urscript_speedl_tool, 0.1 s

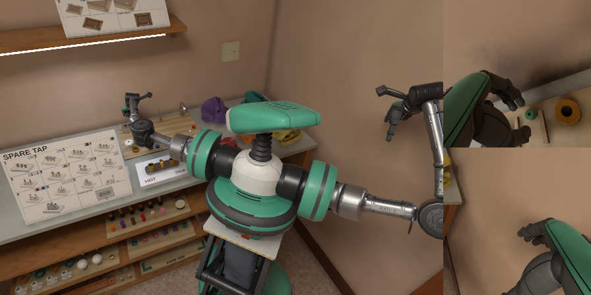R 583 533 715, 0 100 0, 43 0 90, 96, tips 15 -12 123, 21 106 124, 4 106 125, -13 107 122, -28 104 102. L -510 867 1250, 1 100 -1, 63 -1 -78, 29, tips 15 -25 124, 24 -68 125, 7 -69 125, -10 -40 66, -22 -39 60. Base. Camera 920, 0 66 75, 100 0 0

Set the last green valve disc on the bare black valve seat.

speedl(in_tool([0.000, 0.000, 0.000, 0.00, 0.00, 0.00]), a=5) # right
rq_move(0) # right
set_thumb([0.000, 0.000, 0.000]) # right
set_index([0.000, 0.000, 0.000]) # right
set_middle([0.000, 0.000, 0.000]) # right
set_ring([0.000, 0.000, 0.000]) # right
set_little([0.000, 0.000, 0.000]) # right
speedl(in_tool([0.014, -0.023, 0.027, 0.00, 0.00, 0.00]), a=5) # left
rq_move(178) # left
set_thumb([0.000, 0.000, 0.000]) # left
set_index([0.000, 0.000, 0.000]) # left
set_middle([0.000, 0.000, 0.000]) # left
set_ring([0.000, 0.000, 0.000]) # left
set_little([0.000, 0.000, 0.000]) # left
set_base([0.000, 0.000, 0.00])
